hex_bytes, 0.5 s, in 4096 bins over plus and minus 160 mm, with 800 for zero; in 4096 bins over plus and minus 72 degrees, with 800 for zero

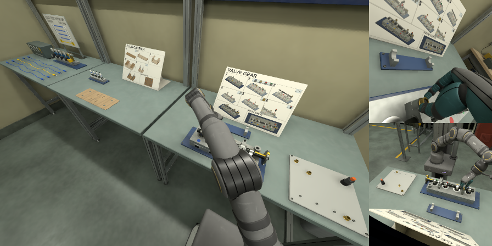R 144 489 459, -1 100 0, 99 1 12, 3, tips 11 28 105, 14 49 105, 5 38 53. Base. Camera 596, 0 71 70, 100 0 0

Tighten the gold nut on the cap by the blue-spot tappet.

8008058088017FC2F9E437EC75581F7F488D81B800800800800800800
